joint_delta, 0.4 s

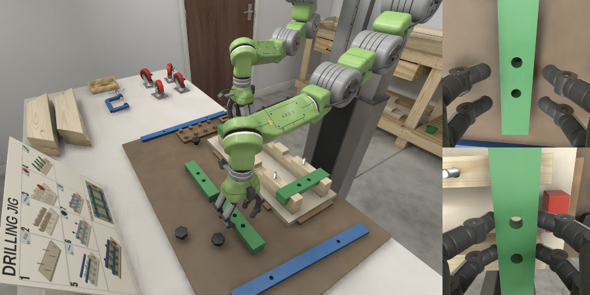R joints -21 -29 96 35 134 128 -115, 450 -56 982, 0 0 -100, 0 -100 0, 31, tips 19 -23 146, 18 24 146, -18 24 146, -18 -24 146. L joints 6 44 17 29 36 -110 30, 668 256 930, 0 0 -100, -100 0 0, 48, tips 18 32 147, 18 -32 146, -18 -32 146, -18 32 147. Torso joints 796. Base. Camera 920 598 1481, -40 -68 -61, -86 52 -1

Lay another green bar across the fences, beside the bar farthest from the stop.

R500500501498500501496485t500530485i500458477m500458477r500541478 L500495504503500499501501i500499500m500500500r500500500 B500500500
